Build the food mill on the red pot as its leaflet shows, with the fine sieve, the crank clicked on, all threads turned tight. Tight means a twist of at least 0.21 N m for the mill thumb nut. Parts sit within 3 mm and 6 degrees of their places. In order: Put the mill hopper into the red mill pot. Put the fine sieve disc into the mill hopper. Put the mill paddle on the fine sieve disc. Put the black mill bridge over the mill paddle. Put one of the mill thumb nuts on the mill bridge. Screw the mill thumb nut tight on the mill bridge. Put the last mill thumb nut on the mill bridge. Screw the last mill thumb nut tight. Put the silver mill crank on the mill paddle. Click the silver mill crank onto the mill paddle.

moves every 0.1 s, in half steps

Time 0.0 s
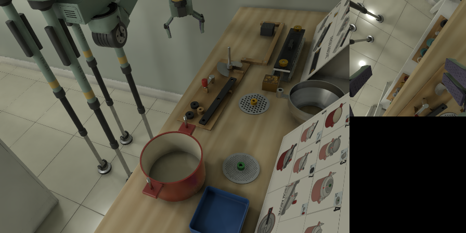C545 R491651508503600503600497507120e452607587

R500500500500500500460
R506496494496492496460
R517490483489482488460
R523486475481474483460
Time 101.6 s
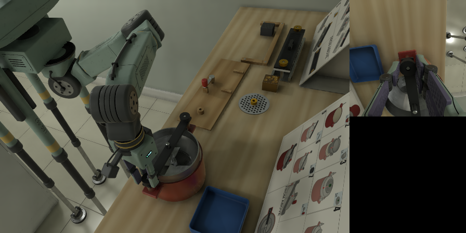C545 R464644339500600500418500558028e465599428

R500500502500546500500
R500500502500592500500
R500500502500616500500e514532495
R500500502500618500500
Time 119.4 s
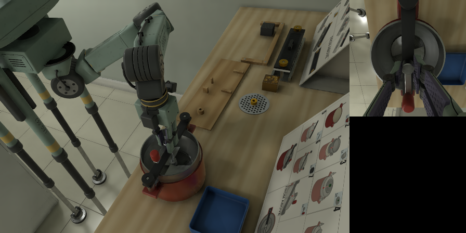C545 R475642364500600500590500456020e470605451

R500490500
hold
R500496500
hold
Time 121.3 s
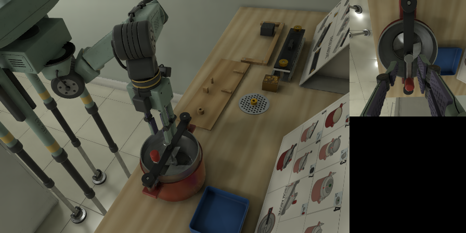C545 R474630364503600491589493456035e467600452

R479468519464498491500
R471476525464500491524
R465482531464500489500
R461488534464500489500
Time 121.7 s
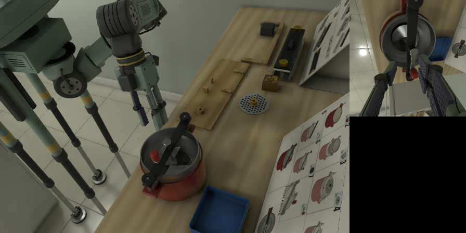C545 R468625369511594467588475460044e465604470

R458492538462500490500
R458492538462500490500e480554591
R456490538464500491500e476556589
R458490536464500491500e475562579
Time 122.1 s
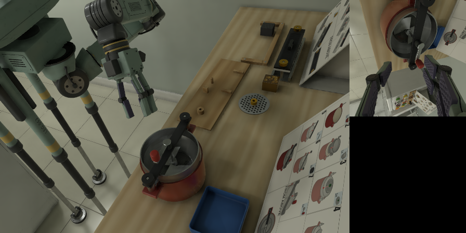C545 R459623377519581444586459469059e461614488

R456492538464502491500
R458492538464502491500
R458490538464500491500
R463492532468500491500
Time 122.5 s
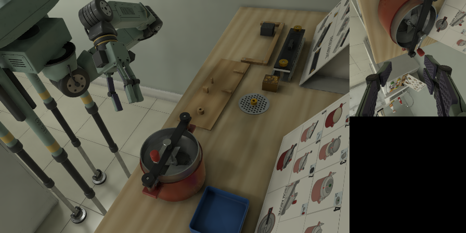C545 R450621385524562426582445481059e456630503

R475496521480500493500
R492498508492502498500
hold
hold
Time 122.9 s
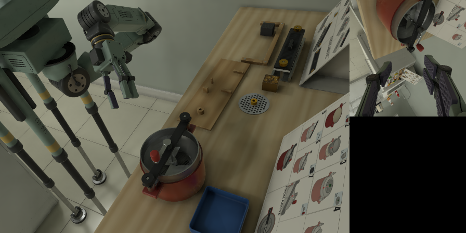C545 R448621387525557422580443484059e453638507

hold
hold
hold
hold
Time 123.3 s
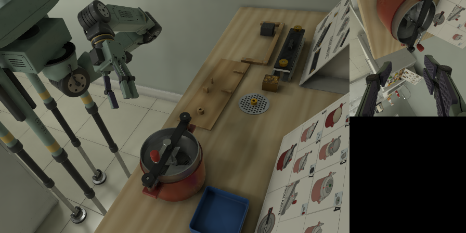C545 R448621387525557422580443484059e453637506

hold
hold
hold
hold
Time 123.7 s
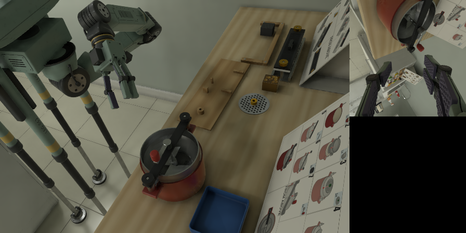C545 R448621387525557422581443484059e453637506

done
